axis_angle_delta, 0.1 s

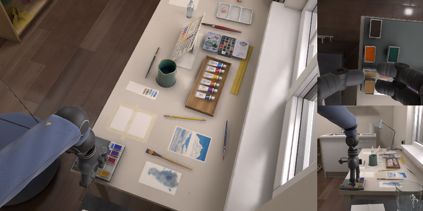R 660 -278 789, 1 1 -100, 26 97 1, 16, tips 0 -20 158, 15 19 160, -15 19 160. Base. Camera 864 -618 1823, 0 52 -85, 100 6 4

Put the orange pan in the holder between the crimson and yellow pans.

position: -2.5 0.5 -0.3; rotation: 0.29 0.37 0.88 0.3; gripper: 1.6; thumb: 0.0 0.0 0.0; index: 0.0 0.0 0.0; middle: 0.0 0.0 0.0
base: 0.0 0.0 0.0
